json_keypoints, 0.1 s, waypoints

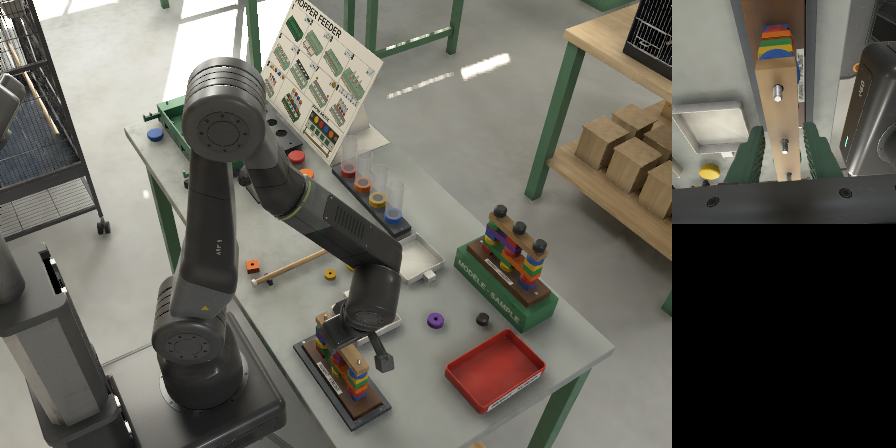R 294 -112 124, -1 34 -94, -100 -3 1, 35. Base. Camera -89 -707 1143, 37 60 -71, 86 -51 1
{"arm": {"points": [295.8, -153.0, 236.4, 321.7, -111.0, 123.6, 266.5, -112.4, 123.9]}, "base": [0.0, 0.0, 0.000]}

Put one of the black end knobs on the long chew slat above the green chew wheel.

{"arm": {"points": [295.7, -157.5, 254.0, 322.3, -115.1, 141.5, 267.1, -116.6, 141.4]}, "base": [0.2, 0.0, -0.001]}
